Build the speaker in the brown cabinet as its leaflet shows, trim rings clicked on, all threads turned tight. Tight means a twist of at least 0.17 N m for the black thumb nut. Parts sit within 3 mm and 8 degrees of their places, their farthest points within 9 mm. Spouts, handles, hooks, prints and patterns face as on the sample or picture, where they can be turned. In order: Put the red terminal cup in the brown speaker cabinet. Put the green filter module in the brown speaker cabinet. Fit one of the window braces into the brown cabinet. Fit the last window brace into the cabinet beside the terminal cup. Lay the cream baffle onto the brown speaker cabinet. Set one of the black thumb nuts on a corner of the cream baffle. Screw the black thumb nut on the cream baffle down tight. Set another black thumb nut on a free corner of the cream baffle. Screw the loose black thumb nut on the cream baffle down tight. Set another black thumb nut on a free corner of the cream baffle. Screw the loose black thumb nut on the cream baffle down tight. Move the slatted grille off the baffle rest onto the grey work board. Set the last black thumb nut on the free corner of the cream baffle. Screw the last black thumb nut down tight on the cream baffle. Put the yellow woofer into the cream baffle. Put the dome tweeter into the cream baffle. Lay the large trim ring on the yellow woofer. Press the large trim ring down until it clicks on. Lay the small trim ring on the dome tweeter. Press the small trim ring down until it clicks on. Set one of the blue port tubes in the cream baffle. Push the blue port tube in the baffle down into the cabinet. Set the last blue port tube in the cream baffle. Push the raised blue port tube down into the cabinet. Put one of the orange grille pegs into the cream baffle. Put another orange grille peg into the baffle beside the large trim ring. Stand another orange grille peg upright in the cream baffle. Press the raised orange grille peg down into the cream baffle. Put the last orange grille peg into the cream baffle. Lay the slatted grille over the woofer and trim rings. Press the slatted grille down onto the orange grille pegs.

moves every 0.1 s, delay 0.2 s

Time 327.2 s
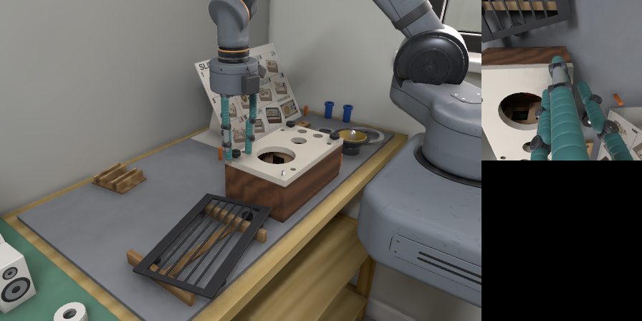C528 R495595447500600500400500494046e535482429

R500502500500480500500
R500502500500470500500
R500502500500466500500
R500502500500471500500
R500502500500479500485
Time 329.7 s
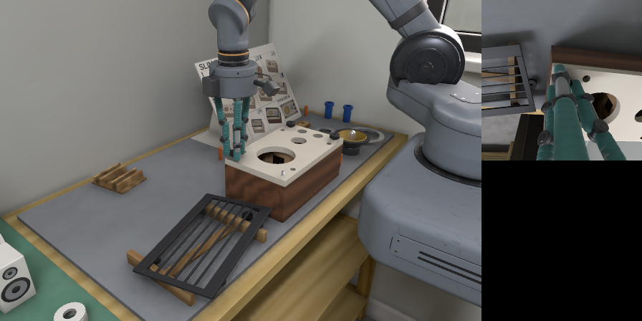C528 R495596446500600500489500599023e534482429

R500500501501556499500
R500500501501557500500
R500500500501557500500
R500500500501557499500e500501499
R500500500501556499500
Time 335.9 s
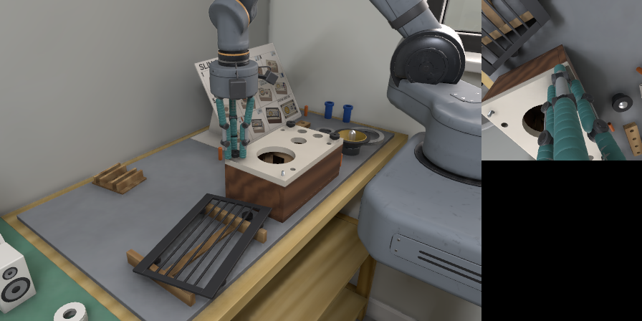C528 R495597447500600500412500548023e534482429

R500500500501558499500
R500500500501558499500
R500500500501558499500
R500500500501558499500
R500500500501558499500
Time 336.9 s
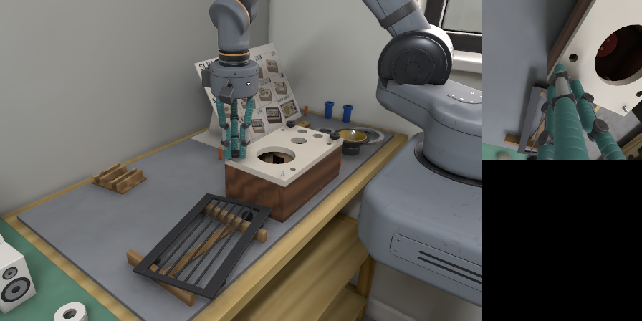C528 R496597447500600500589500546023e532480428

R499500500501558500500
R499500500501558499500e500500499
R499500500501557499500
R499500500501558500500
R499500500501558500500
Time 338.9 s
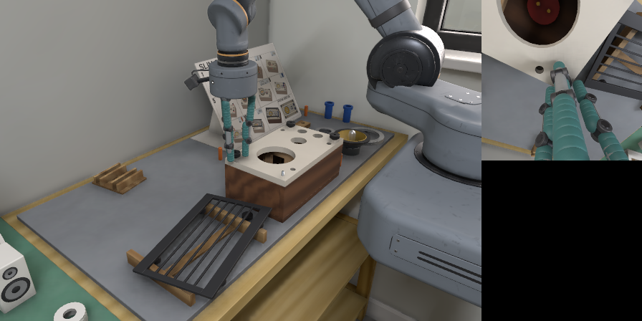C528 R495597447501600500567500426031e529479427

R500500500499442500500e506504502
R500500500500442500500
R500500500499442501500
R500500500499442500500
R500500500499442500500
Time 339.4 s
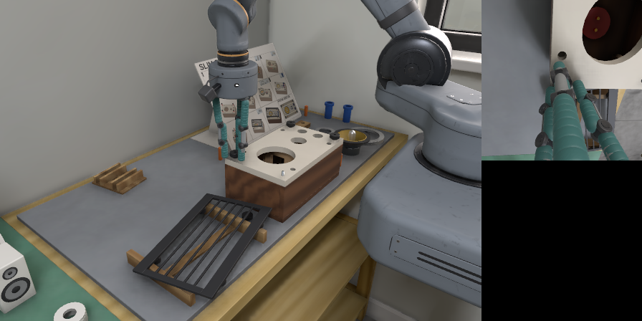C528 R495597447500600500597500524031e531481428

R500500500499442500500
R500500500499442500500
R500501500500442500500
R500501500500442501500
R500500500499442500500
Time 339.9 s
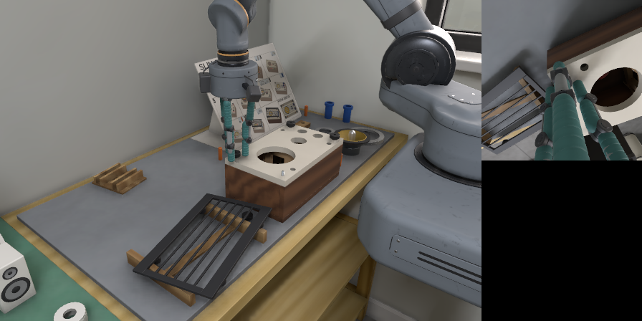C528 R495597447500600500525500597031e532481428

R500499500499442500500
R500500500499442500500
R500500500499442500500
R500500500500442500500
R500500500500442501500
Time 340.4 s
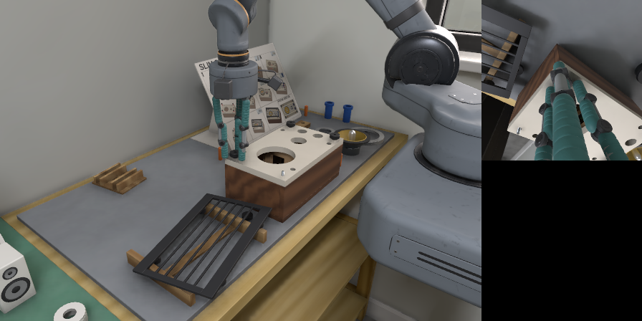C528 R495597447500600500426500568031e533482428

R500500500499442500500
R500500500499442500500
R500500501500442500500
R500500500500446500488
R500500500500463500500
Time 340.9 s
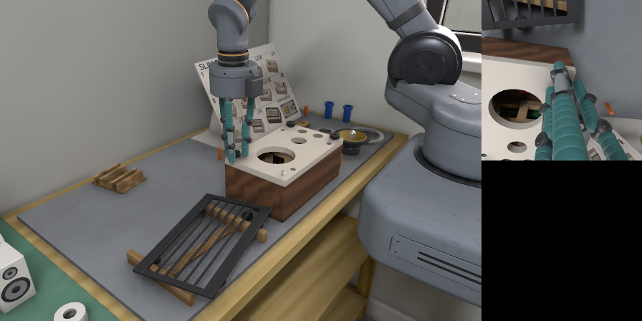C528 R495597447500600500406500467031e533482429

R500500500500481500500
hold
hold
R500500500500500500495
hold
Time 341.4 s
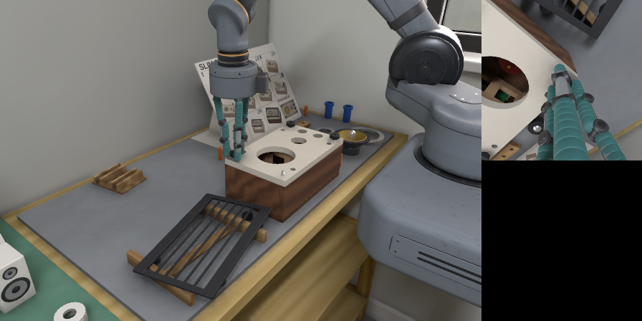C528 R495597447500600500431501428023e534482428

hold
R500500500500524500500e503502501
R500500500500548500500
R500500500500557500500
R500500500501558500500
R499500500501558500500
R499500500501558500500
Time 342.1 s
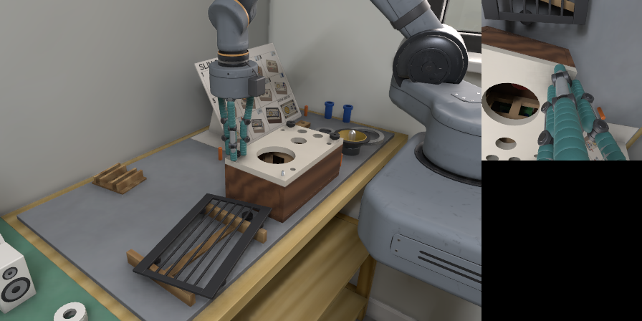C528 R496597447500600500403500475023e534483429

R499500500501558500500
R499500500501558499500
R499500500501558499500
R499500500501558500500
R499500500501558500500
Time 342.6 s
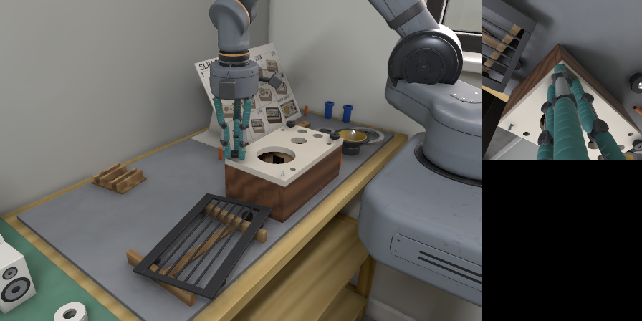C528 R496597447500600500432500574023e533482429

R499500500501558499500
R499500500501558499500
R500500500501558500500
R500500501501558500500
R500500501501558499500e500502500
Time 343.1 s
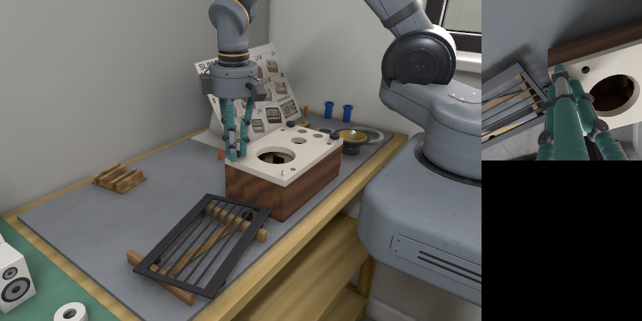C528 R496597447500600500533500594023e532481428

R500500501501558499500
R500500500501558500500
R500500500501558500500
R500500500501558499500
R500500500501558499500
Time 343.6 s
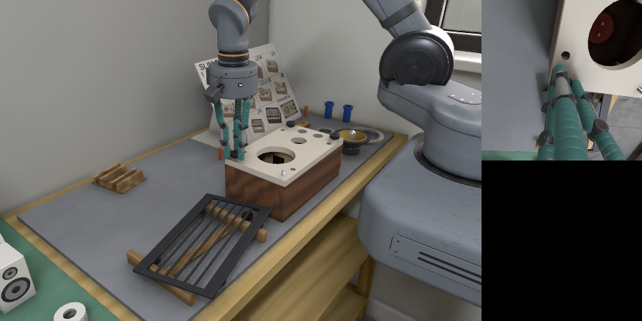C528 R495597447500600500599500516023e532481428

R500500500501558499500
R500500500501558499500
R500500500501558499500
R500500500501558499500
R500500500501558499500
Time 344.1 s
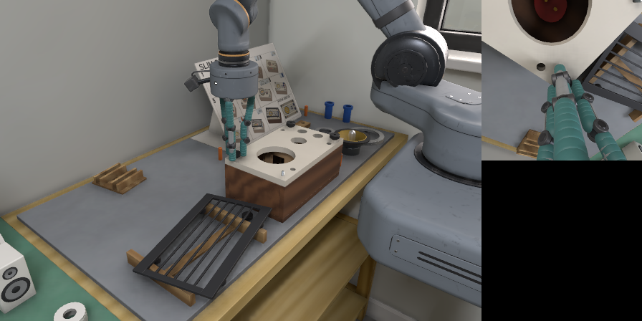C528 R495597447499600500561500420023e530480428

R500500500500558499500
R500500500500555499510
R500500499500537499508
hold
R500500500500483499500
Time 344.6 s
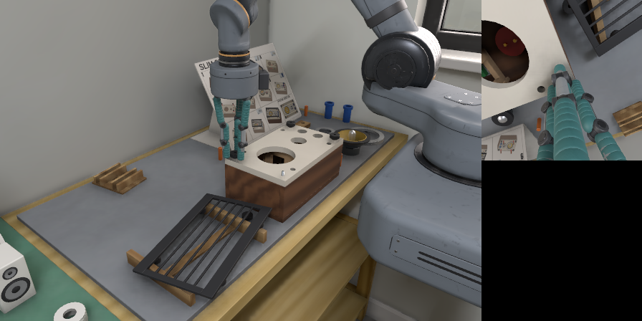C528 R495597447499600500460500408023e528479427

R500500501500456500500
R501500500500444500500
R501500500499442500500
R500500500499442500500
R499500500499442500500
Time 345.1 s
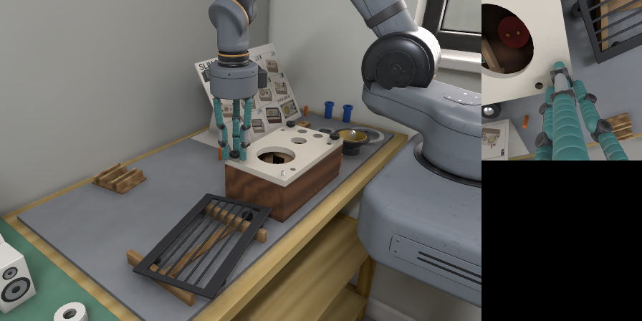C528 R495597447500600500498500400031e528479427

R500500500500442500500
R500500500500442501500
R500500500499442501500e507503503
R500500500499442500500
R501500500499442500500
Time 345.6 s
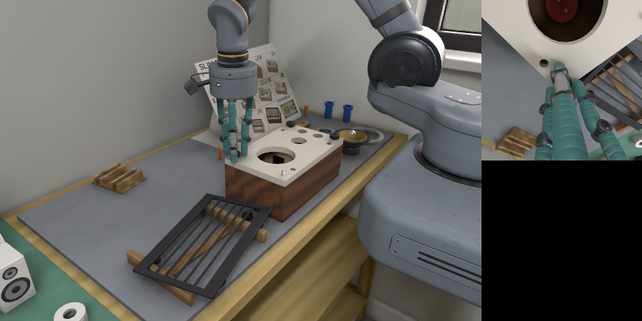C528 R495597447500600501587500451031e530480427

R500500500499442500500
R500500500499443500500
R500500500499442500500
R500500500499442500500
R500500500499442500500
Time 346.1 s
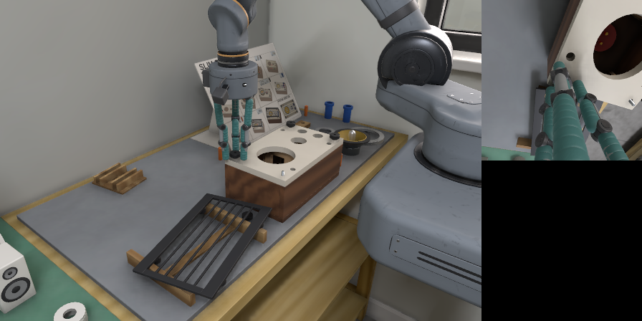C528 R495597447500600500584500554031e531481428

R500500500499442501500
R500500500500442501500
R500500500500442500500
R500500500499442500500
R499501500499442500500
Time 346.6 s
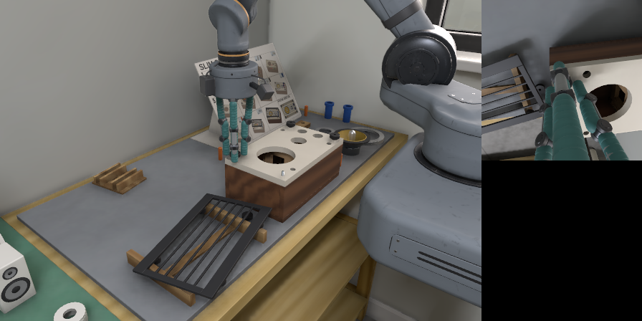C528 R495597447500600500493500600031e532481428

R500500501500442500500
R501500500500442500500
R500500500499442500500
R500500500499442500500
R500500500500442500500e503504500
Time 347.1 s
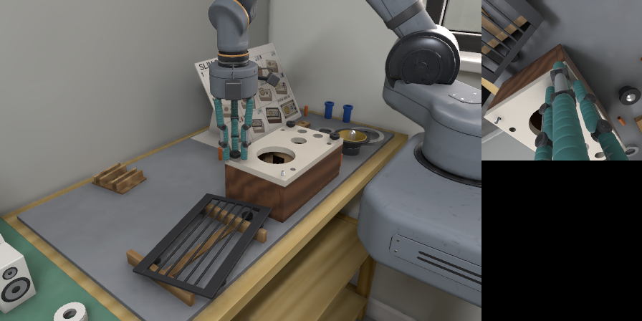C528 R495597447500600500409500541031e533482429

R500500500500442501500
R500500500499445500488
R500500500499463500500
R499500500500482500500
hold
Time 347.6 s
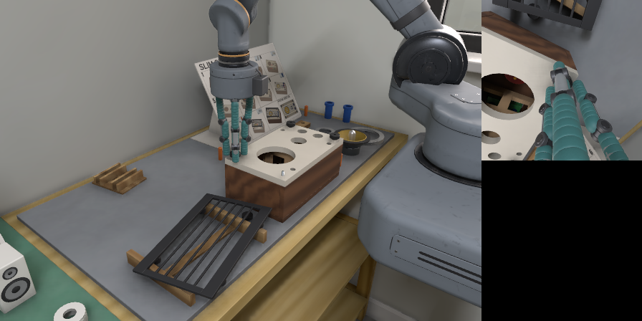C528 R496597447500600500420500440030e534483429

hold
R500500500500524500495
R500500500501548500500
R500500501501557500500
R500500501501558500500
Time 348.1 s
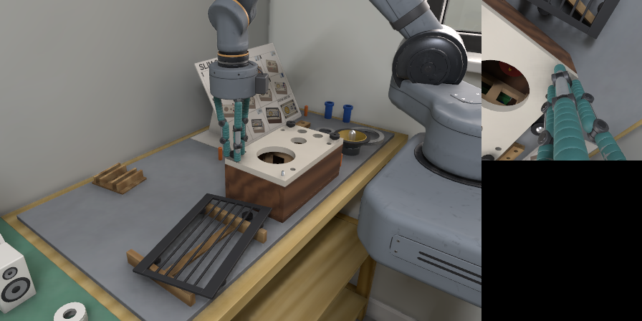C528 R495597447500600500422500438023e534483429

R500500501501558500500
R500500500501558499500
R500500500501558499500
R500500500501558499500
R500500500501558499500
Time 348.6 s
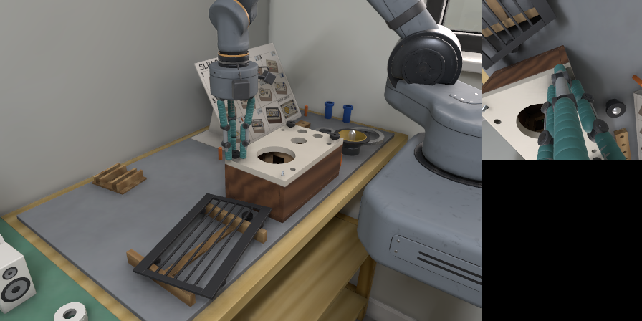C528 R495597447500600500408500539023e533482429

R500500500501558499500
R500500500501558499500e501500499
R500500500501558499500
R500500500500558500500
R500500500500558500500
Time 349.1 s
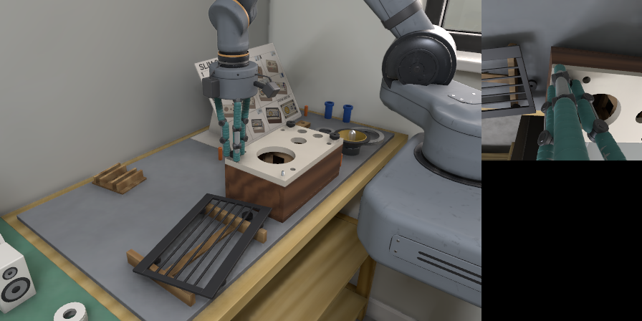C528 R495597447500600500490500600023e532482429

R500500500501558499500
R500500500501558499500
R500500500501558500500
R500500500501558500500
R500500499501558500500
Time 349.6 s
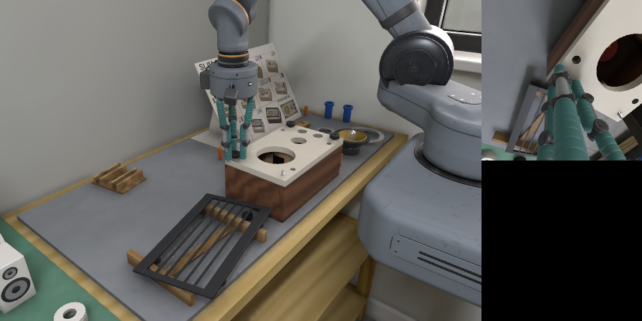C528 R495597447500600500583500556023e531481428

R500500499501558500500
R500500500501558499500
R499500500501558499500
R499500500501558499500
R499500500501558499500e499500499
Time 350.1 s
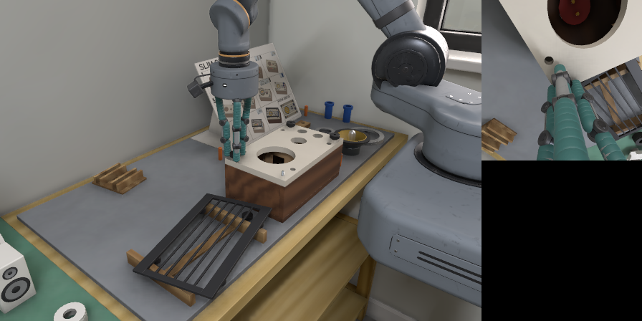C528 R496597447500600500588500453023e530480428

R499500500501558499500
R499500500501558499500
R499500500501558499500
R499500500501554499510
R499500500500537499508
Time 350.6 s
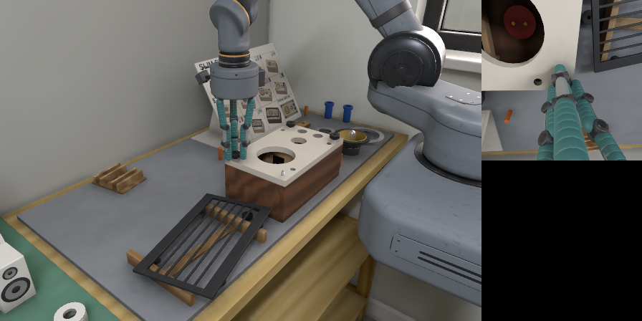C528 R496597447500600500500500400023e529479428

hold
R500500500500483500500
R501499500500456500500
R501500500500444500500
R500500500500441500500
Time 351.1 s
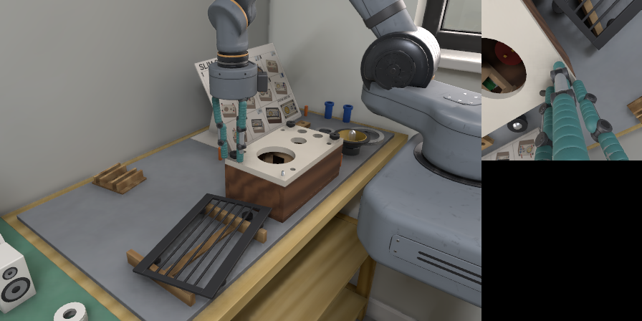C528 R495597447500600500458500409031e528479427

R500500500499442500500
R500500500499442500500
R500500500499442501500
R500500501499442501500
R500500500499442500500
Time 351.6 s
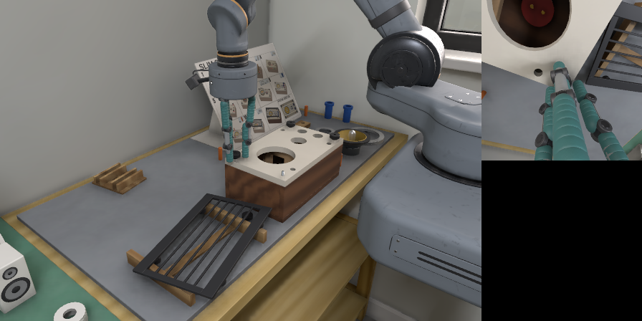C528 R495597447501600500559500419031e529480427

R500500500500442500500
R500500500500442500500
R500500500499442500500
R500500500499442500500
R500500500499442500500e506504502
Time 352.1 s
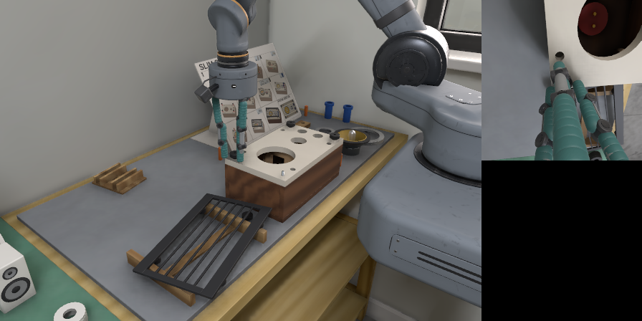C528 R495597447500600501599500514031e530480428

R500500500499442500500
R501500500499442500500
R500500500499442501500
R499500500499442500500
R500500500499442500500
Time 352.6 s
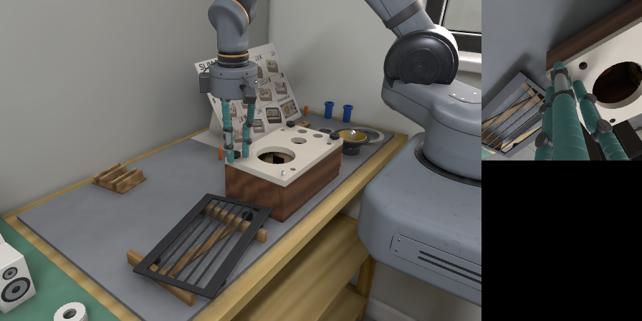C528 R496597447500600500535500594031e532482428

R500500500499442500500
R500500500500442500500
R500500500500442500500
R500500500499442500500
R500500500499442500500
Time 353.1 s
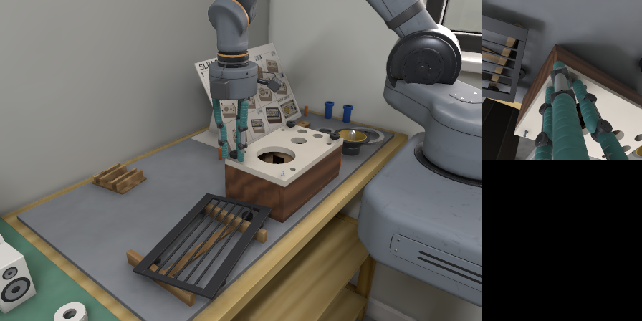C528 R495597447500600500434500575031e533482429

R500501500499442500500
R500501500500442500500
R500500500500442501500
R501500500499446501488
R501500500499463500500
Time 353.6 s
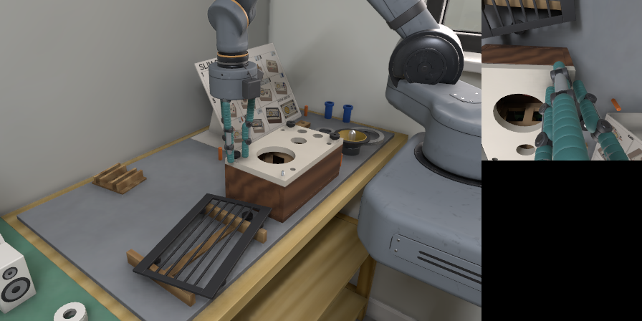C528 R495597447500600500403500477031e533483429

R500500500500481500500
hold
hold
R500500500500500500495
hold
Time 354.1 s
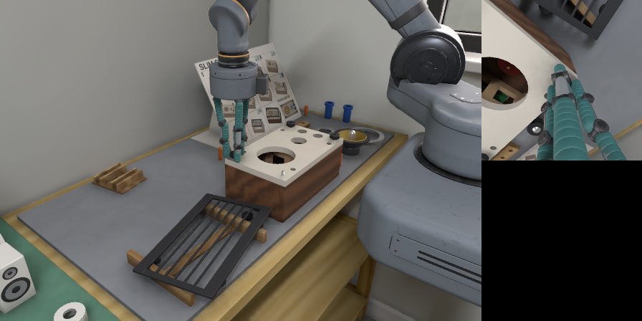C528 R495597447500600500431500427024e534483429

R500500500500504500500
R500500500500524500500
R500500500500546499500e501501500
R500500500500556499500
R500500500500500500500
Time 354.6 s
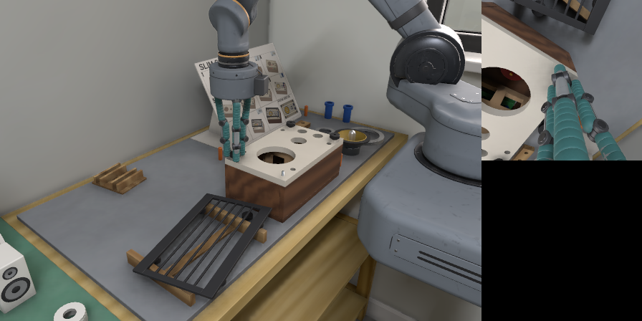C528 R495597447500600500416500446023e533482429

hold
hold
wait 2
R500500501500500500490
hold
hold
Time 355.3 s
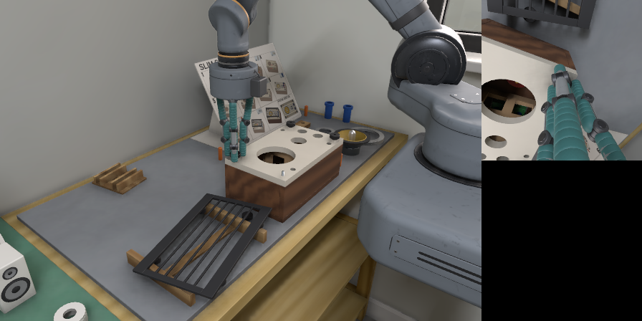C528 R495597446500600500411500455023e534483429

hold
hold
R500500501500503500500
R500500501500509500500
R500500500500515500500
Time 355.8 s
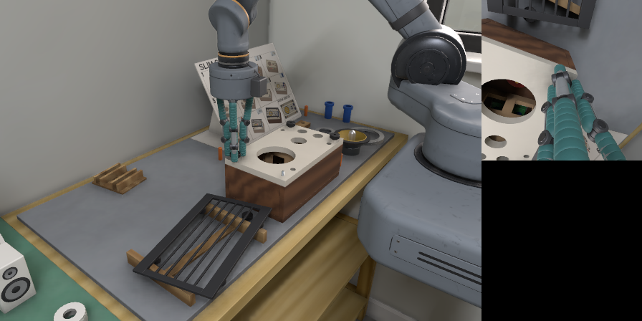C528 R495597446500600500411500455023e534483429

R500500500500517500500
R500500500500497500500
hold
hold
hold
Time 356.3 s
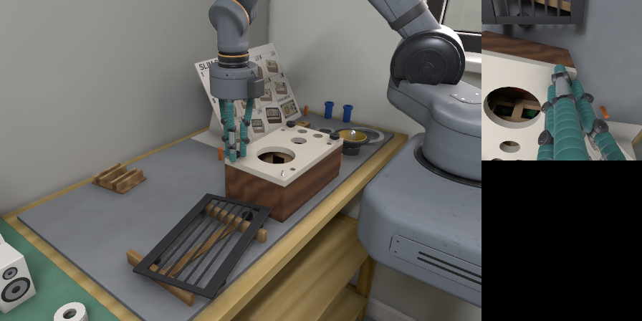C528 R495597447500600500406500466023e534483429

hold
R500500500500498500510
hold
hold
R500500500500500500500
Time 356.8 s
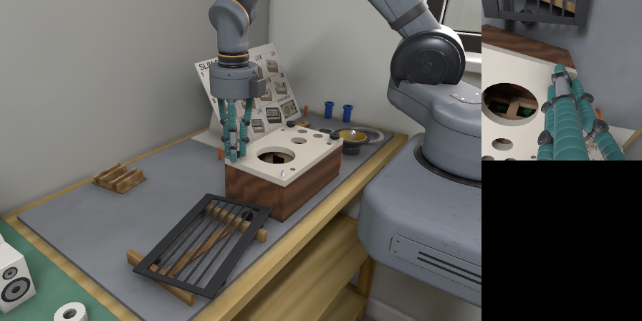C528 R495597447500600500408500462025e534483429

hold
R500500500
R500497500
R500487500
R500478497500502500500
R501477487500512500500
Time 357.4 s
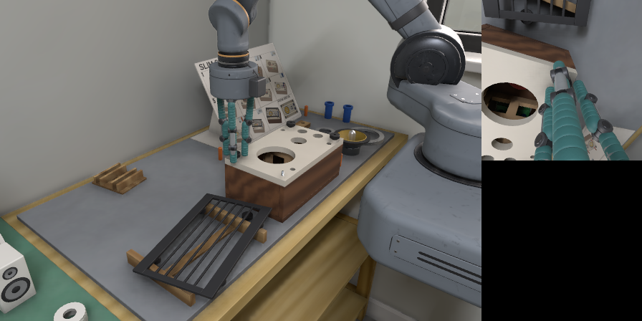C528 R495597447500600500408500462033e534483429

R503485476501523500508
R504499464501532500500
R504511458501538500500
R504517456501542500500
R504518456501542500500
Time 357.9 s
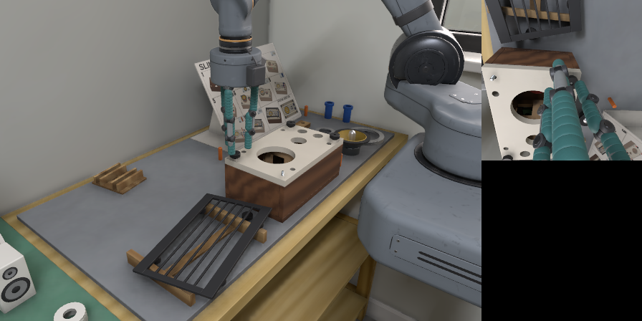C528 R496589437499600501400499491041e538477422

R504517456500542501500
R505517457500542502500
R505517457500542501500
R504517456500542501500e489507475
R504517457501542502500
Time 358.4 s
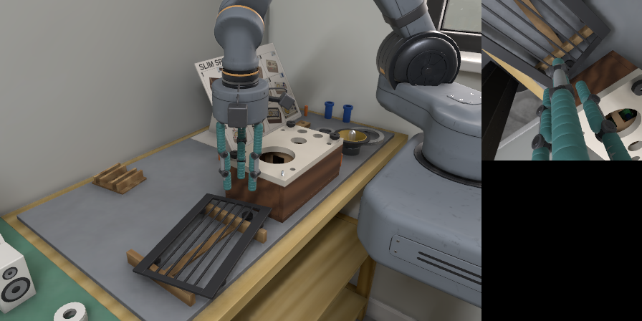C528 R498598413499600503422497562041e533476410

R505515460500539502500
R504512468500531502500
R502509478499522501500
R500504489499512501500
R500501497
